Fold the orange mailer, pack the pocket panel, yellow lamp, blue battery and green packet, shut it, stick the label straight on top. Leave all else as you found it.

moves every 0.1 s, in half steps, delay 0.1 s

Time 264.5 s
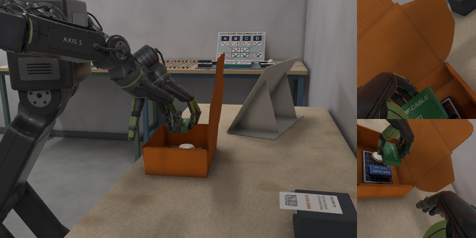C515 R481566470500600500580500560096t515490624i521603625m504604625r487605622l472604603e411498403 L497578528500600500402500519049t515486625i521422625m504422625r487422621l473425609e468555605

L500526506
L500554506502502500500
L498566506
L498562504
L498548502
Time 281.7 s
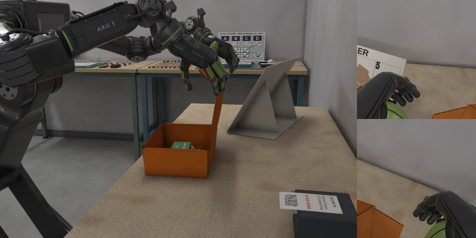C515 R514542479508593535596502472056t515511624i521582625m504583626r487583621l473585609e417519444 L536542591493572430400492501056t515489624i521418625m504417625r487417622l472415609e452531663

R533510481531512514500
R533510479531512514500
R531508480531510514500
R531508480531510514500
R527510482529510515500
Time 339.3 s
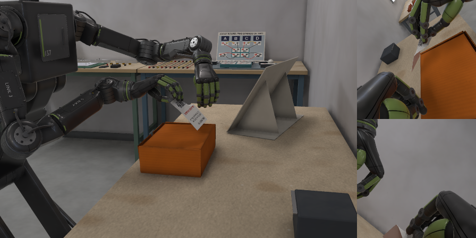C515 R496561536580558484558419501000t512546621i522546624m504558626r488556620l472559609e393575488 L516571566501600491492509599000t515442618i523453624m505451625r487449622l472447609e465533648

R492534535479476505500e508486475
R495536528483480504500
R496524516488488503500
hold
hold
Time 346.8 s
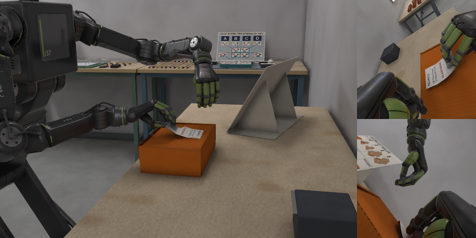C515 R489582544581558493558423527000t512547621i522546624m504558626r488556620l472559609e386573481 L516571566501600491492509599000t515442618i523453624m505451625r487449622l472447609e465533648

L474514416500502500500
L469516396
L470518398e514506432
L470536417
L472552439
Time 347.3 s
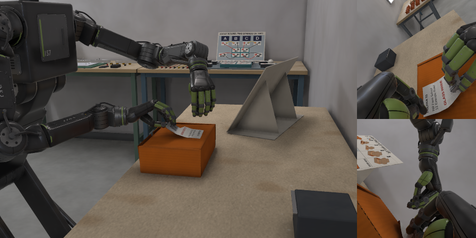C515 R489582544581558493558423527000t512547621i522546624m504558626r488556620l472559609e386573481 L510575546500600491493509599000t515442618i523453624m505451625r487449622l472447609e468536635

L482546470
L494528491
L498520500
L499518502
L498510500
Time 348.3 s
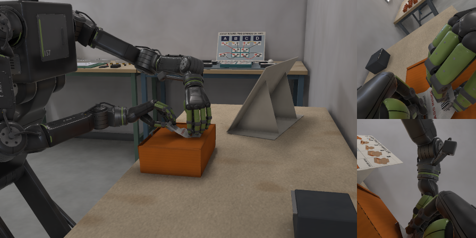C515 R489582544581558493558423527000t512547621i523546624m505558627r488562621l472565609e386573481 L506586537501600491493509599000t515442618i523454624m504452624r487449622l472447609e466541629

Rm500492496
hold
hold
hold
hold
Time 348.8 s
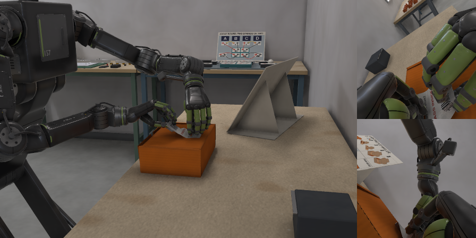C515 R489582544581558493558423527000t512547621i523546624m505558626r487567621l473569609e386573481 L507586537501600491493509599000t514442618i523454623m504452624r487449622l472447609e466541629

hold
hold
hold
hold
hold
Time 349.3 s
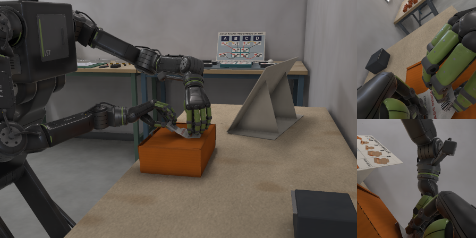C515 R489582544581558493558423527000t512547621i523546624m505558626r487567621l473569609e386573481 L507586537501600491493509599000t514442618i523454623m504452624r487449622l472447609e466541629

hold
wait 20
L497498503
L497490503
L499484502t504485491i497512494
L499482502
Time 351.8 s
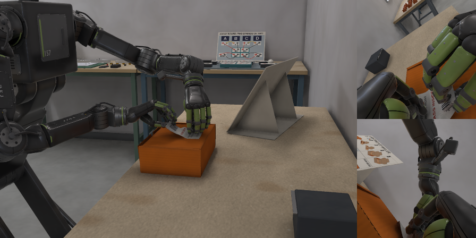C515 R489582544581558493558423527000t512547621i523546624m505557626r487567621l473569609e386573481 L506585537501600491493509599000t514442618i523454624m503452624r487449622l472447609e466540629

R501500504500504500500m499500500 L498486500
R501500506500508500500 Lt506486491m502507496
R502500508500510500500m498500500 Li500513494
R502500510500510500500m499498499 Lt507484490i500514493
Rm500497499 Lt506482488i499515492m502509495
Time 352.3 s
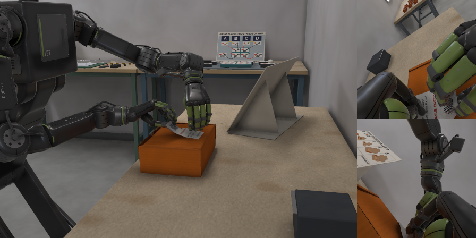C515 R489582545580558489559423524000t512547621i523546624m503558626r487567621l473569609e387575484 L506583538501600491493509599000t513442618i521453624m503451624r487449622l472447609e467539629

Rm501496498 Lt506482488
hold
Li497514493
hold
Li497514493
L499498502
hold
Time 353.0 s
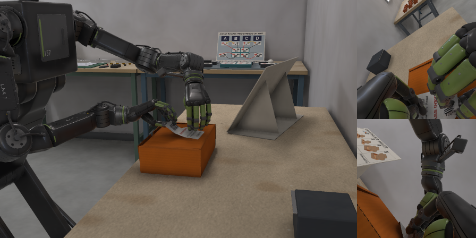C515 R490583545580558487560423523000t512547621i523546624m504557626r487567621l473569609e387576486 L506583537501600491493509599000t515442618i522454623m505451624r487449622l472447609e467539629

L499498502
hold
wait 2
L498504500
L499512502
L499516502
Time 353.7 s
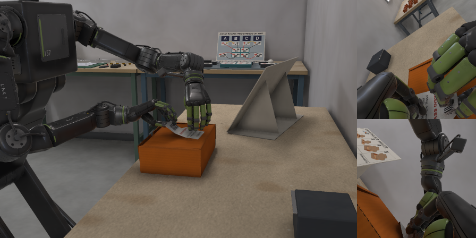C515 R490582545580558487560423523000t512547621i523546624m504557626r487567621l473569609e387576486 L507584538501600491493509599000t515442618i522454623m505451624r487449622l472447609e467540629

L498514500
L498510500
Rm501499500 L499508502m500508496
Ri499496498m501498500 L499508502
Rm501497499
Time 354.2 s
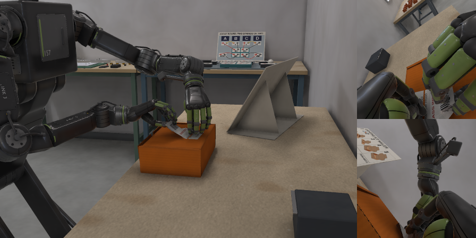C515 R490582545580558487560423523000t512547621i523546624m504558626r487567621l473569609e387575486 L507586538501600491493509599000t515442618i522454623m505452624r487449622l472447609e466541629

Rm500495499
Rm500494498
Rm500493497
L499500502
L499494502
L499488502
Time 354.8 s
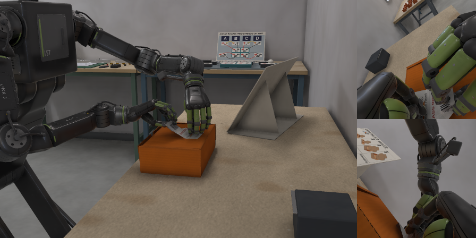C515 R490582545580558487560423523000t512547621i523546624m505557626r487567621l473569609e387576486 L507586538501600491493509599000t515442618i522454623m505452624r487449622l472447609e466541629

L498484500
R498498499500498500500
R497498495500496500500 L496494501
R497498495500494500500
R497498495500494500500 L498498500
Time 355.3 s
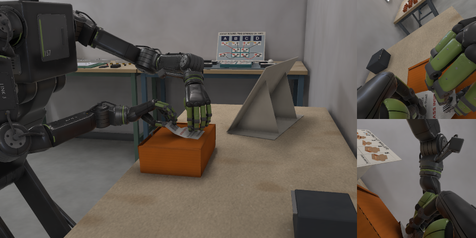C515 R489582545580558489559423524000t513547621i523546624m505557626r487567621l473569609e387575485 L507584538501600491493509599000t515442618i522454623m505452624r487449622l472447609e466540629

R497498497500496500500 L498502499
L498508499
L498510500
L498510500
L498510500
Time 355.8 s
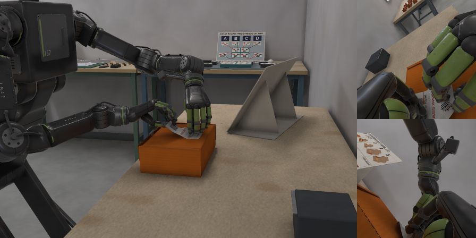C515 R489582544581558491559423526000t513547621i523546624m505557626r487567621l473569609e386574483 L507586538501600491493509599000t515442618i522454623m505452624r487449622l472447609e466541629

L499510502
hold
hold
Rt500499500i501504501m500504500r500507501
Rt500499500i500504501m501504500
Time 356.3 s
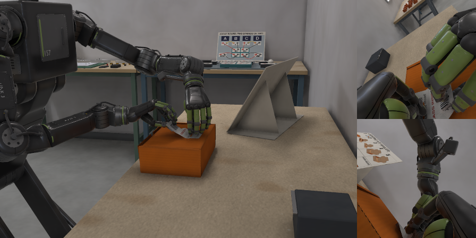C515 R489582544581558491559423526000t513547621i523546624m505557626r487568621l473569609e387574483 L507586538501600491493509599000t515442618i522454623m505452624r487449622l472447609e466541629

Rt501500500i500504501m501504500r500507500
Ri500504501m501504500r500506500
Rt501500501i500504501m500504500
Ri500504501m500505500r500502500
Ri500504500m499505500
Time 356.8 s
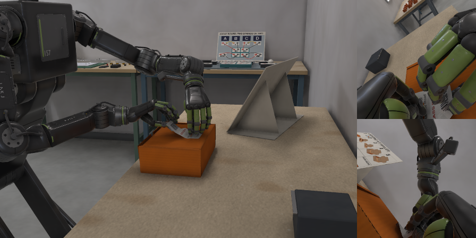C515 R489582544581559491559423526000t512548621i524553626m506564626r487578622l473569609e386574483 L507586538501600491493509599000t515442618i522454623m505452624r487449622l472447609e466541629

hold
hold
hold
Ri504507502m500507501
Ri504508502
R500500500i504507501
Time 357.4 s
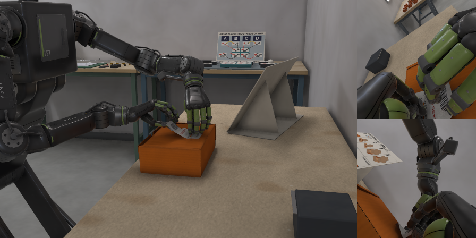C515 R489582544581559491559423526001t512548621i525558626m505570627r487578622l473569609e386574483 L507586538501600491493509599000t515442618i522454623m505452624r487449622l472447609e466541629

R500500502i502506501
Ri501506500
Ri501506500
Ri501506500
Ri501506500
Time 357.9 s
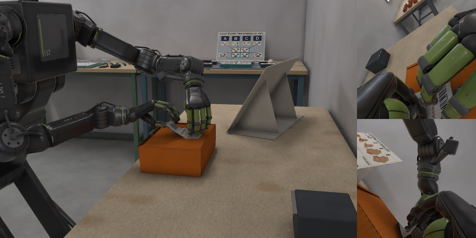C515 R489583544581559491559423526009t512548621i529569627m505575627r487578622l473569609e387574483 L507586538501600491493509599000t515442618i522454623m505452624r487449622l472447609e466541629

R501498504
R502500510
R503500514
R503500514
R504498515 L499508502
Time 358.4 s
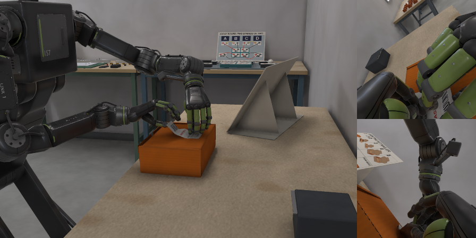C515 R490583546581559491559423525013t512547621i530575627m505575627r487578622l473569609e387575484 L507586538501600491493509599000t515442618i522454623m505452624r487449622l472447609e466541629

R503498518
R502498514
hold
Lr500504500l500503500
Lr500500499l501500500
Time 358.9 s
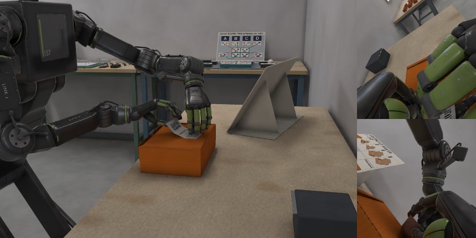C515 R491583549581558491559423526013t512547621i530575627m505575627r487578622l473569609e389576487 L507586538501600491493509599000t515442618i522454623m505452623r487449622l472447609e466541629

Lr500499500
L496504501r500498500
L496496501
L498486499
R498498500 L499476496
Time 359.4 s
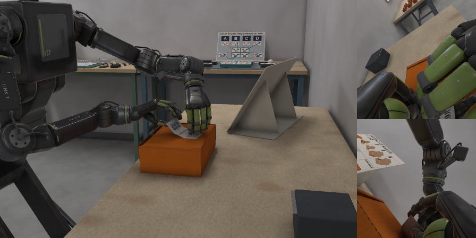C515 R491583549581559491559423526013t512547621i530575627m505575627r487578622l473569609e389576487 L507586538501600491493509599000t515442618i522454623m505452624r487449622l473447609e466541629

R497498497 L500472492
R494498491 L499478488
R495498487e500494485 L499486490
R497498486
R496498485 L498496499
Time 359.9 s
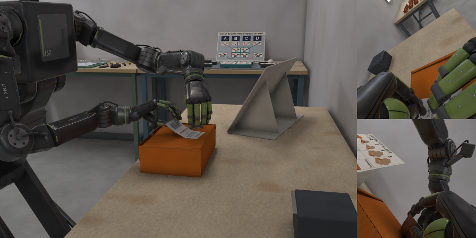C515 R490583548581559491559423526011t514549621i530575627m505575627r487578622l473569609e388575485 L507581536501600491493509599000t515442618i522454623m505452624r487449622l473447609e467539627

R494498485
R495498489
R497498495
hold
hold
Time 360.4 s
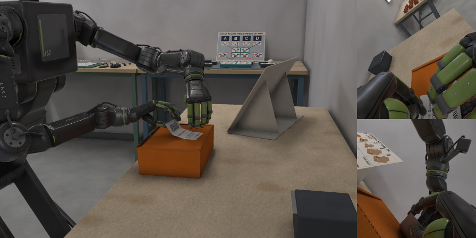C515 R490583545581559491559423526011t514549621i530575627m505575627r487578622l473569609e387574483 L507581536501600491493509599000t515442618i522454623m505452624r487449622l473447609e467539627

L500492533500498500500e500494531
L504488565500496500500e495492561
L508490580500496500500
Ri497502500m500501499 L508500579500498500500
Ri498504499m500502498 L510514570500498500500
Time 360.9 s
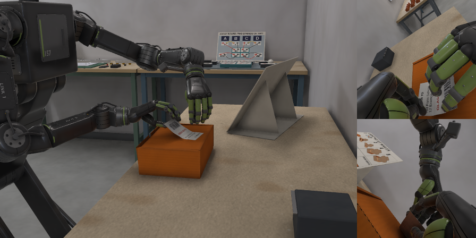C515 R490583545581559491559423526012t513548621i530575627m505575627r487578622l473569609e387574483 L508580547501600491491509599000t515442618i522454623m505452624r487449622l473447609e466538637

Ri498505499 L508526556
Ri497504499m499502499 L504526532
Ri497502499 L500518508
Ri497500499 L498514499
Ri497500499 L498514499
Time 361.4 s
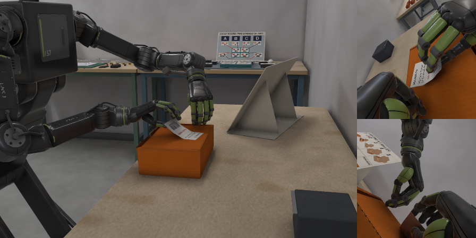C515 R490583545581559491559423526016t513548621i525580626m504578625r487578622l473569609e387574483 L510585559501600491490509599000t515442618i522454623m505452624r487449622l473447609e463540645

Ri497500500
L498506500
hold
Ri499500500
Ri500493500m500494500r500493500
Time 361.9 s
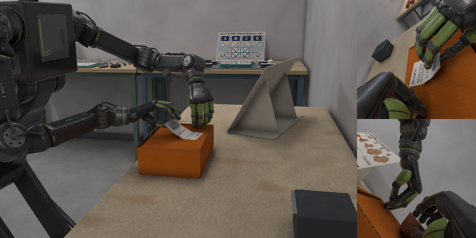C515 R490583545581559491559423526016t513548621i521580626m504578625r487578622l473569609e387574483 L510586559501600491490509599000t515442618i522454623m505452624r487449622l473447609e463540645

Ri501496501m499496501r500494500
Ri501496501m499496501r500494500
Ri500496501m500496501r500494500
Rm500496501r500494500
Ri500495500m500496501r500495500
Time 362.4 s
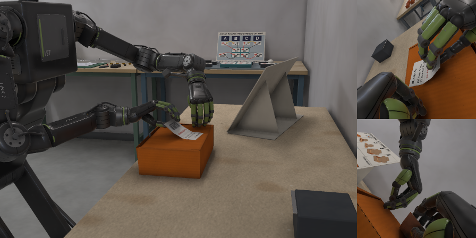C515 R490583545581559491559423526010t513548621i522573627m503572626r487569622l473569609e387574483 L510586559501600491490509599000t515442618i522454623m505452624r487449622l473447609e463540645

Ri500494500m500495501
Ri500494500m500494500
Ri499493499m501493499
Ri499492498m501493498
Rm501493498
